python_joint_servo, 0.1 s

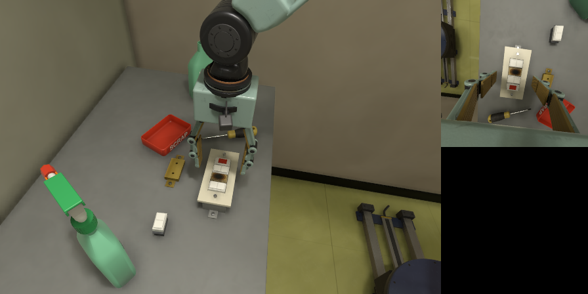R joints 7 60 80 0 41 83, 947 -111 111, 0 0 -100, 100 0 0, 106. Torso joints 205. Base. Camera 903 312 631, 8 -67 -74, -98 -17 5
arm.servo_j([0.121, 1.049, 1.388, 0.000, 0.708, 1.450])
arm.gripper.move(0.106)
torso.move(0.205)
base.move(0.000, 0.000, 0.000)

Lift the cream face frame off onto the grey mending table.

arm.servo_j([0.121, 1.051, 1.388, 0.002, 0.705, 1.449])
